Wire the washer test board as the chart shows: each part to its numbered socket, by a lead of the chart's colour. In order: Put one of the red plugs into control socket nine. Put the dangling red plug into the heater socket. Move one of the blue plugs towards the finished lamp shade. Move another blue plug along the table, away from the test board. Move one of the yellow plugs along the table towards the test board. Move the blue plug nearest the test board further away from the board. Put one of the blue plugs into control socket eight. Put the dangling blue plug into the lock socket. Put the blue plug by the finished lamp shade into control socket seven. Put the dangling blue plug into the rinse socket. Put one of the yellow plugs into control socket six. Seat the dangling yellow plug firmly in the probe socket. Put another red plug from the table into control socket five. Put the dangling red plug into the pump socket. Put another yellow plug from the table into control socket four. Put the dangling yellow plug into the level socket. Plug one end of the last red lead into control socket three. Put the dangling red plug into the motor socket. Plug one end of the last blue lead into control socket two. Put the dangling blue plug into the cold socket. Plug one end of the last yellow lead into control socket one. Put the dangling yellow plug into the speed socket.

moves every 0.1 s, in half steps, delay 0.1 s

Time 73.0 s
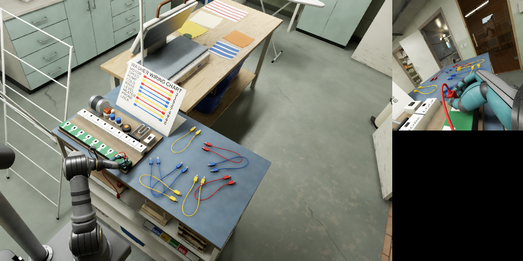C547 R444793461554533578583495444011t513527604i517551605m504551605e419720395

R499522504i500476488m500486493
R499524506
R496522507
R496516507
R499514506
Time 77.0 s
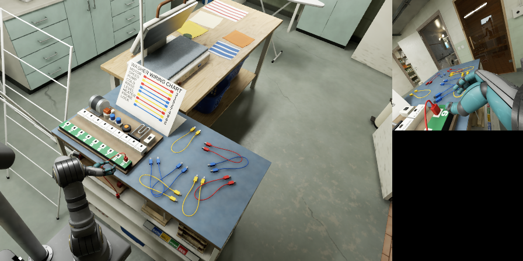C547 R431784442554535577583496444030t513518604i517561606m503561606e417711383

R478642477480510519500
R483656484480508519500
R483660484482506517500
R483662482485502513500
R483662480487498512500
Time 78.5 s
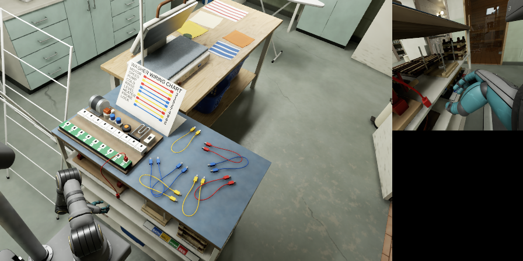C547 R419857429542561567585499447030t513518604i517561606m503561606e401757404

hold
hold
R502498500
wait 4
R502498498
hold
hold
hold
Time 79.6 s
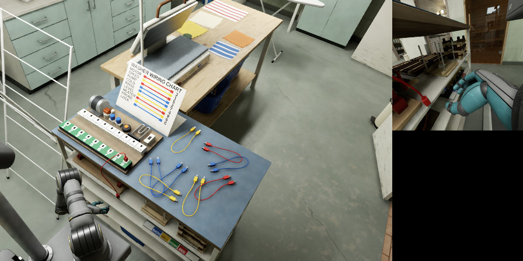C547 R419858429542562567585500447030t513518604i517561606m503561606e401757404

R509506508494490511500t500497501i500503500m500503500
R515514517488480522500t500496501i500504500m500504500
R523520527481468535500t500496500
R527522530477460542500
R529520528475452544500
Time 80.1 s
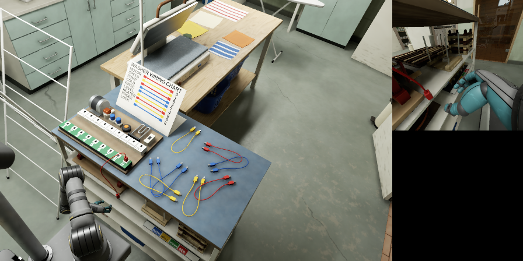C547 R421860432526570566590507457038t513514605i517565606m503564606e404754405

R532516525473446542500
R533510519476438530500
R534506515480434519500
R535502511489430502500
R534498513498430489500
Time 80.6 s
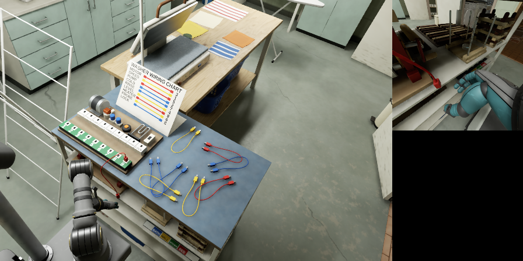C547 R425864436484582556597524492039t513513604i517565606m503565606e415743407

R537492521511432478500
R537488530520436473500
R535490538526444472500
R530496543525454474500e490544508
R520506545522466480500
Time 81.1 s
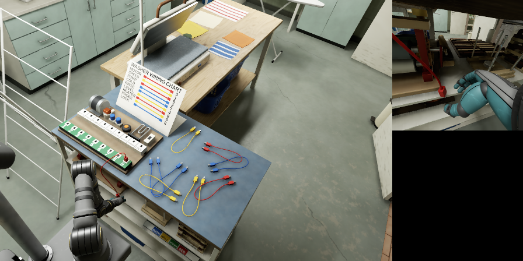C547 R432862441473581552593507537039t513513604i517565606m503565606e417745408

R508518540515478487500
R500524533
R495526526
R494524519
R493520513
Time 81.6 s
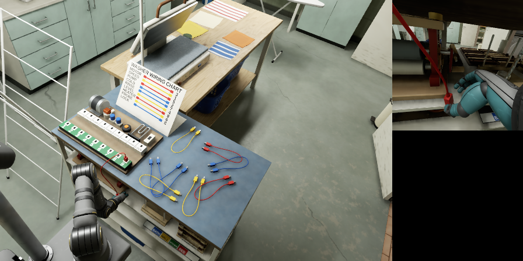C547 R433866448472579555588497548039t513513604i517565606m503565606e415754409

R496512509
hold
hold
R502500500
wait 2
Rt500505500i500494499m500494499
hold
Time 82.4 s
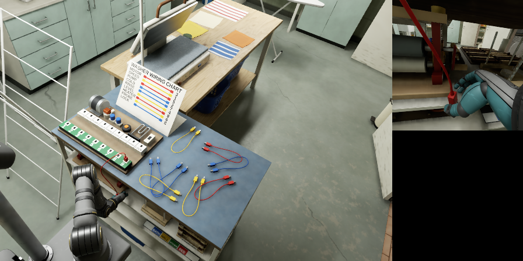C547 R433868450472579555588497548039t513513604i517565606m503565606e415756409

Rt500505500i500495500m500494500
Rt500504500i500496500m500495500
Rt500504500i500496500m500495500
Rt500504500i500496500m500495500
Rt500504500i500496500m500495500
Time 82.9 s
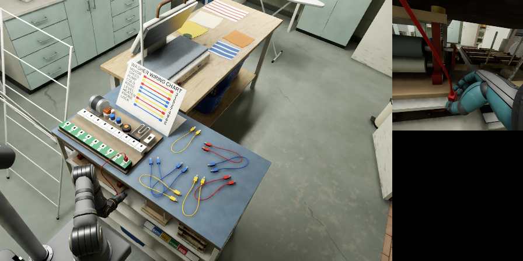C547 R433868450472579555588497548024t513520604i517557605m503556605e415756409

Rt500504500i500496500m500495500
Rt500504500i500496500m500495500
Rt500504500i500496500m500495500
Rt499500500i500495500m500500499
Rt500505499i500498500m500498499
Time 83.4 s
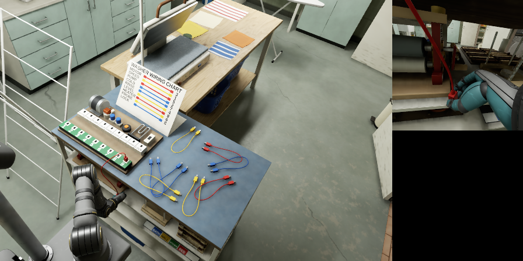C547 R433868450472579555588497548014t513524605i517552605m503550606e415756409

Rt501512496i500495498m500496498
Rt502519494i500492496m500494498
Ri500490496m501494497
Rt501517494i499489496m501492497
Ri499489496
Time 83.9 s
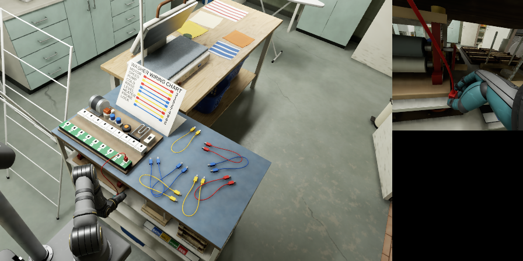C547 R433868450472579555588497548012t513526604i518551605m503550605e415756409

hold
hold
R494484489
R486470479
R471452472497504504500
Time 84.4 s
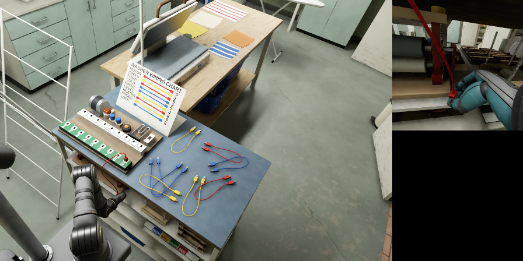C547 R433868450472579555588497548012t513526604i517550605m504549606e415756409

R456440473496508507500
R430428484493518513500
R407418494491524517500
R391404507495528517500
R387390513499526514500
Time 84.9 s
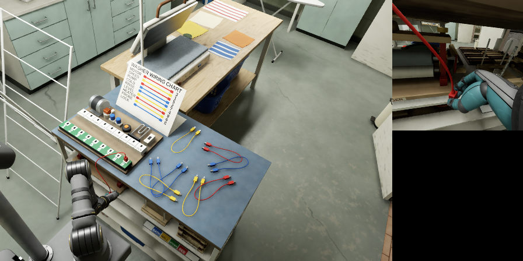C547 R422856446472579555591503541012t513526604i517550605m504549606e412742405

R397372516509524506500
R413360520515524495500
R432348523519526487500
R451342529520530483500
R470338537519534485500
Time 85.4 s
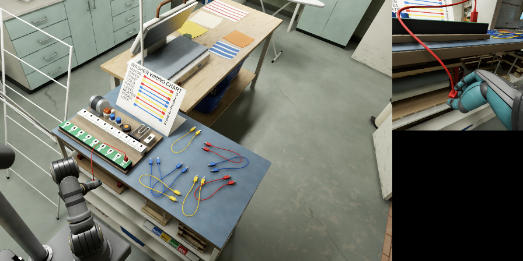C547 R403830450481575564597504525012t513526604i517550605m504549606e407723392

R485338544517538487500
R500340553513542488500
R512342562508544491500
R527346570505544495500
R540354577502544498500
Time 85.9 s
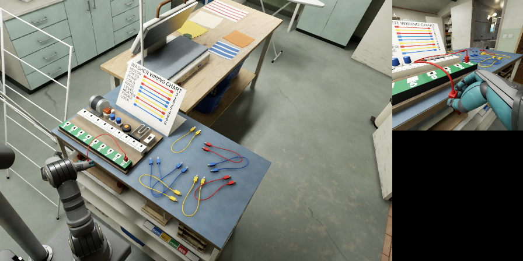C547 R400798459505568573600493499012t513526604i517550605m504549606e410714384

R556368586500542500500
R571388597498540502500
R589416609498538502500
R602444616498534502500
R614472616500528500500
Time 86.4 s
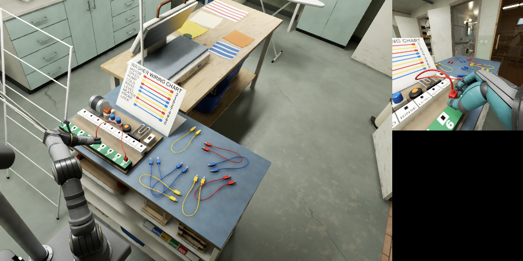C547 R411773476526569568595493470012t513526604i517550605m504549606e413717389

R619492613500522500500
R615514600502516500500
R602530583504510499500
R572544557
R544552535
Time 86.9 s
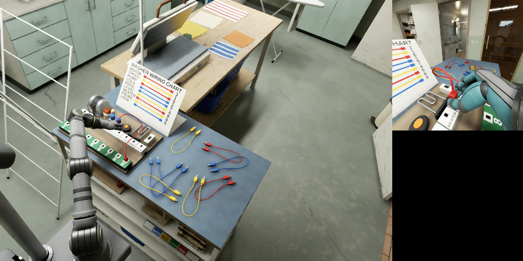C547 R434771498537570561589493455012t513526604i517550605m504549606e417737405

R521552516
R509546508
R504532503
R502518500
hold
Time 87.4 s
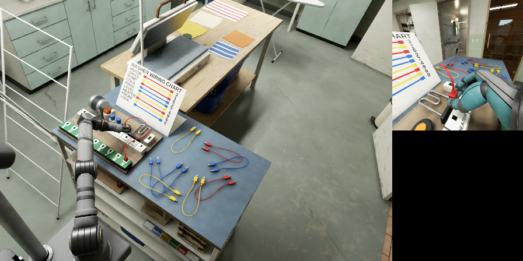C547 R439781502537569562589493454012t513526604i517550605m504549606e418745408

R502502498
hold
hold
hold
R502508498
R502520498498502500500
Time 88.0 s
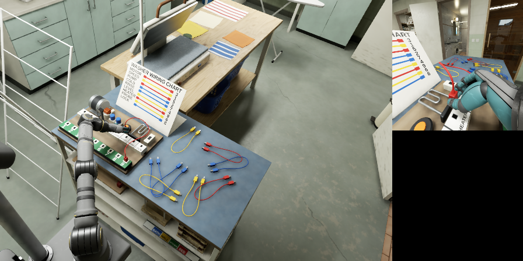C547 R439782502537568563589493454012t513526604i517550605m504549606e419745408

R502532498
R502538498498504500500
R502536498498502500500
R502532498
R500524498
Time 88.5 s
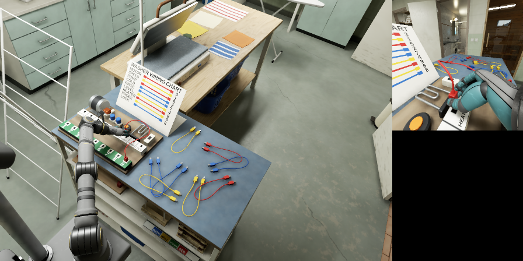C547 R439788502539569561588492453012t513526604i517550605m504549606e418749409

R500520498
R500514498
R502512498
R502508498
R502506498
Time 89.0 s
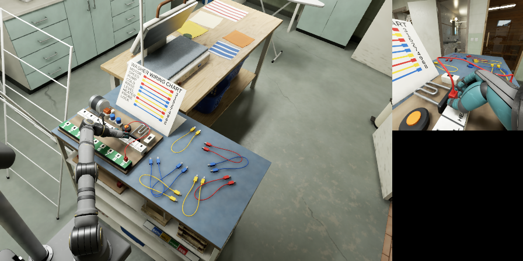C547 R439792502539569561588492453012t513526604i517550605m504549606e418751409

hold
hold
R502502500
hold
hold
hold
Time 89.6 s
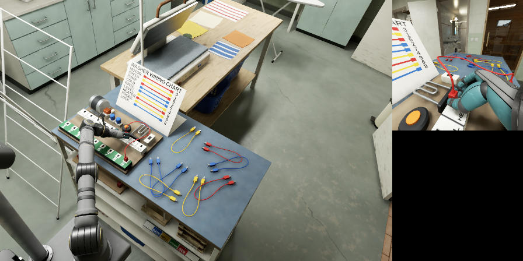C547 R439792502539569561588492453011t514526604i517551605m504549606e418752410

R502508500t502525490i499483493m500488494
R500516502t503533484i499478489m500486492
R500522502t503533483m501486492
R497528504t503533483i500477489
R497530504
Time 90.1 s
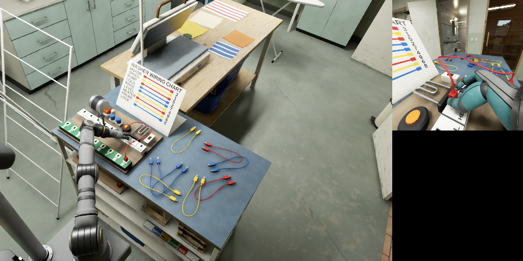C547 R439794502539569561588492453010t514526604i518550605m502548605e418754410

R497532506
R497530506
Rt502534482m498486494
R499522504
R504520503
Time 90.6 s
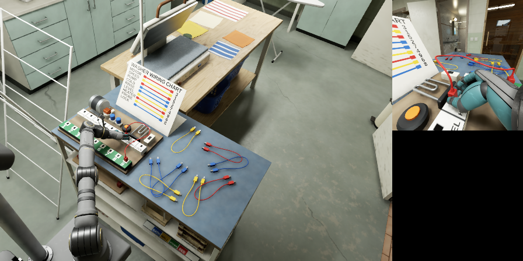C547 R439796502539568561588492453010t516528604i519551605m505550605e417759410

R504516501
R502510500
R502504498
R503498496
R505498497
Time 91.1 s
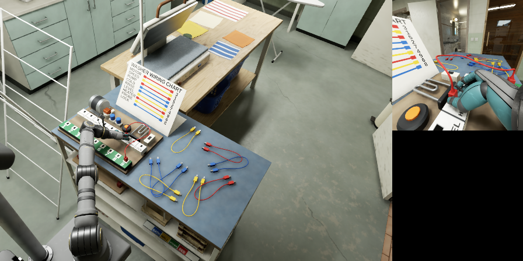C547 R439795502539569561588492453010t515528604i519551605m502550605e418755410

hold
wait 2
Rt501526489i498482492m502489495
Rt500510497i499494498m501496498
Rt500499500i500501500m500501500
Ri500502500m499502500
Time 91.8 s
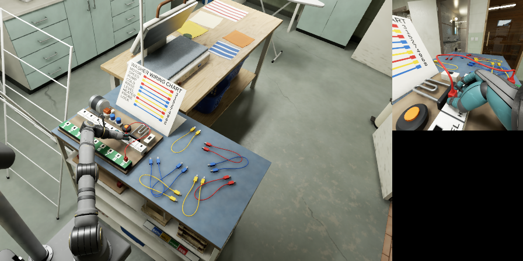C547 R439795502539569561588492453011t515526604i519551605m503549606e418753410

Rt500499500i500502500m499502500
Rt500499500i500502500m499502500
Rt500496500i500505500m500507500
Rt499492500i500508500m500512500
Rt498493500i499506500m501512499
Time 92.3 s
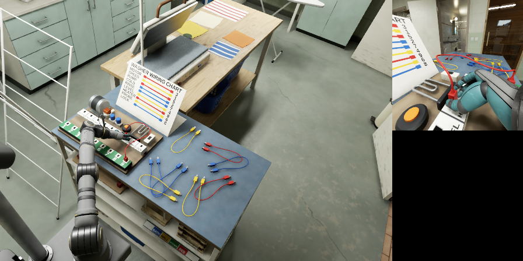C547 R439795502539569561588492453021t515522604i519556605m502555606e418753410

Rt498497500m502505500
Rt499500500m501500500
Rm501498500
R500496498
R496490491m500499500
R489480482m500499500e490458490
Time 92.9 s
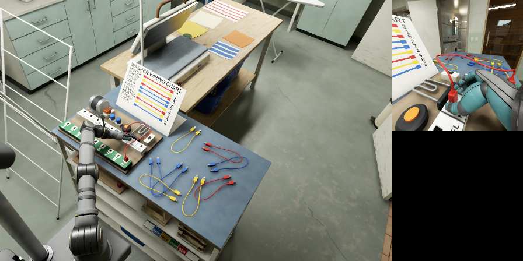C547 R439795502539569561588492453031t513517604i518560605m503561605e418753410

R483466472
R482452466
R488434465501498496500
R498420471502492488500
R520412483505482476500
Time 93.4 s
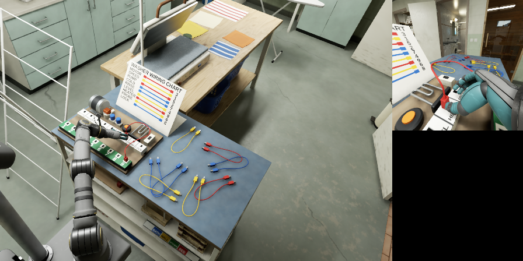C547 R436787497539569561588491454031t513517604i518560605m503561605e417741406

R542412496505470464500
R566422505505460454500
R580436509500452447500
R586454507494448446500
R591470504490444447500
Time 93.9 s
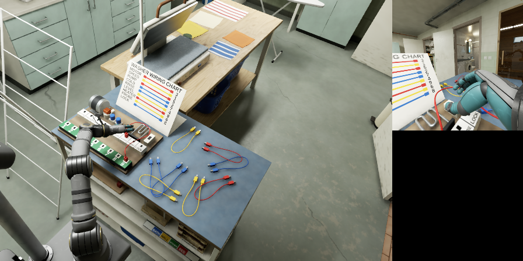C547 R446770497540556573591467475031t513517604i518560605m503561605e419725398

R594486498484442448500
R595498494479442451500
R594508488473444452500
R595516482468444455500
R596522476466446455500
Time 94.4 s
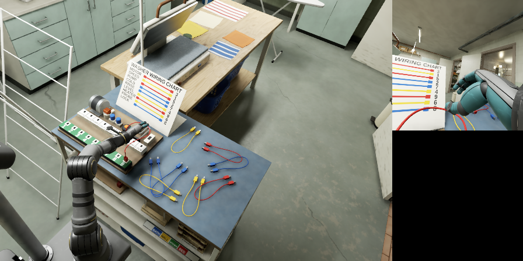C547 R464768497529553579575436516031t513517604i518560605m503561605e425716391

R597528472464446454500
R594532469463446452500
R592536465463446452500
R589538462465446452500
R590540458466446453500
